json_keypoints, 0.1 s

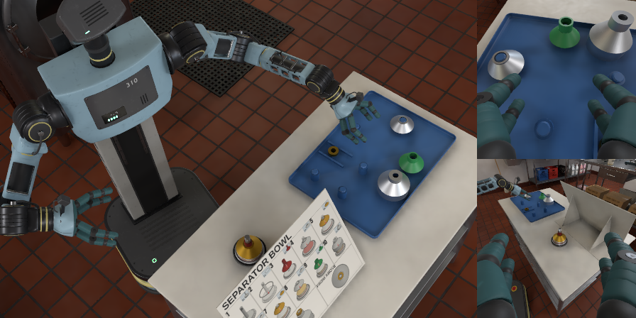R 411 -196 343, 33 87 -37, 94 -34 3, 112, tips 19 -66 131, 19 66 131, -19 66 131, -19 -66 131. L 435 623 78, 67 33 -66, 45 -89 0, 86, tips 19 51 131, 19 -51 131, -19 -51 131, -19 51 131. Base. Camera 1246 -214 1627, -51 24 -83, 54 84 -9
{"right": {"points": [372.3, -300.0, 388.1, 349.5, -173.3, 341.8, 473.2, -218.2, 345.1], "thumb": [18.6, -65.8, 131.2], "index": [18.6, 65.7, 131.2], "middle": [-18.6, 65.7, 131.2], "ring": [-18.6, -65.7, 131.2]}, "left": {"points": [354.7, 582.5, 158.0, 458.6, 575.4, 78.4, 411.5, 669.9, 78.5], "thumb": [18.6, 51.3, 131.2], "index": [18.6, -50.6, 131.2], "middle": [-18.6, -50.8, 131.1], "ring": [-18.6, 50.6, 131.0]}, "base": [0.0, 0.0, 0.000]}

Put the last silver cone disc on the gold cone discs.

{"right": {"points": [372.4, -300.0, 387.9, 349.5, -173.3, 341.6, 473.3, -218.1, 345.1]}, "left": {"points": [376.2, 640.6, 155.3, 480.7, 648.6, 76.4, 420.3, 735.6, 76.2], "index": [18.6, -50.9, 131.1], "middle": [-18.6, -50.9, 131.0], "ring": [-18.6, 50.9, 130.9]}, "base": [0.0, -0.2, 0.000]}
